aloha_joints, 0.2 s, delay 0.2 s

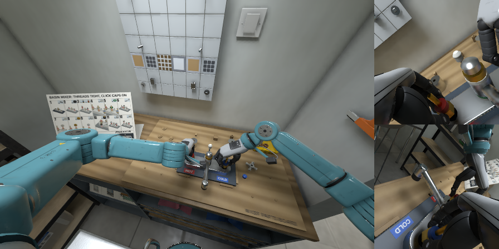R joints 61 28 -61 85 88 -74 -55, 468 -72 82, 0 0 -100, -18 98 0, 17, tips 16 29 124, 24 61 124, 5 61 125. L joints 66 34 -87 119 19 -85 94, 467 87 83, 9 -9 -99, -99 -9 -9, 14, tips 15 -32 124, 24 -64 126, 6 -58 125. Torso joints 316. Base. Camera 146 20 578, 72 18 -67, 24 -97 0
[1.159, 0.591, -1.523, 2.079, 0.331, -1.488, 1.634, 0.14, 0.015, -0.032, 0.124, 0.024, -0.064, 0.126, 0.006, -0.058, 0.125, 1.066, 0.492, -1.073, 1.491, 1.537, -1.287, -0.967, 0.17, 0.016, 0.029, 0.124, 0.024, 0.061, 0.124, 0.005, 0.061, 0.125, 0.316, 0.000, 0.000, 0.000]

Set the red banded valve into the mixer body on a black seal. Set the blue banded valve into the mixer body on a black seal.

[1.156, 0.590, -1.526, 2.076, 0.326, -1.485, 1.636, 0.20, 0.015, -0.029, 0.124, 0.025, -0.067, 0.126, 0.006, -0.061, 0.124, 1.066, 0.492, -1.073, 1.491, 1.537, -1.288, -0.967, 0.02, 0.016, 0.048, 0.118, 0.023, 0.055, 0.123, 0.005, 0.051, 0.120, 0.316, 0.000, 0.000, 0.000]
